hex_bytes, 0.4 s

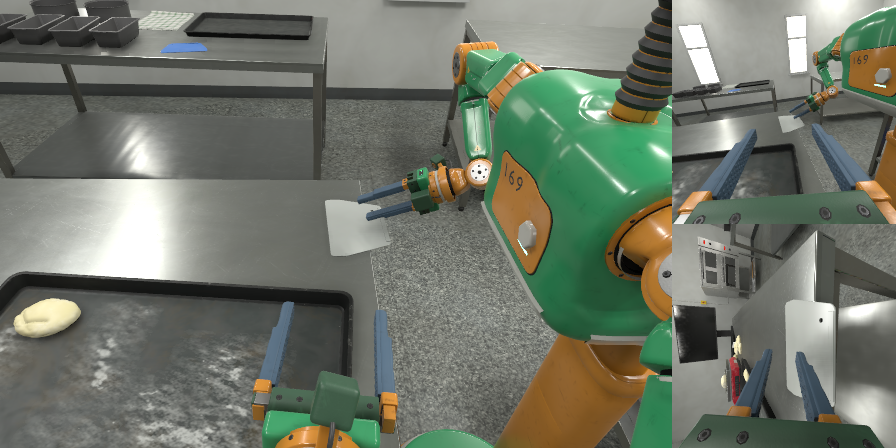R 82 509 699, -87 47 15, 46 88 -7, 34. L 8 330 264, 7 15 99, 100 1 -7, 80. Camera 560, 2 62 78, 100 -3 0

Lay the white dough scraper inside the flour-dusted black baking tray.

7E8A36561B3881A80E937806811800800800800000
